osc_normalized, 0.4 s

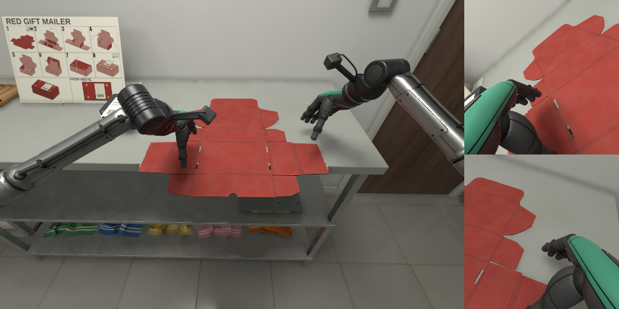R 629 -222 955, -13 40 -91, 98 -7 -18, 96, tips 15 -12 123, 21 106 124, 4 106 126, -13 107 122, -28 104 102. L 551 115 949, 8 -4 -100, -99 6 -8, 96, tips 15 12 123, 21 -106 124, 4 -107 126, -13 -107 122, -28 -104 102. Base. Head 0 38. Camera 131 0 1323, 72 0 -69, 0 -100 0

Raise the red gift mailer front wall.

[0.169, 0.008, 0.095, 0.392, -0.043, -0.145, -1.00, 0.000, 0.000, 0.000, 0.000, 0.000, 0.000, 0.000, 0.000, 0.000, 0.000, 0.000, 0.000, 0.000, 0.000, 0.000, -0.140, -0.512, -0.084, 0.015, -0.316, -0.088, -1.00, 0.000, 0.000, 0.000, 0.000, 0.000, 0.000, 0.000, 0.000, 0.000, 0.000, 0.000, 0.000, 0.000, 0.000, 0.000, 0.000, 0.000, 0.000, 0.000, 0.000]
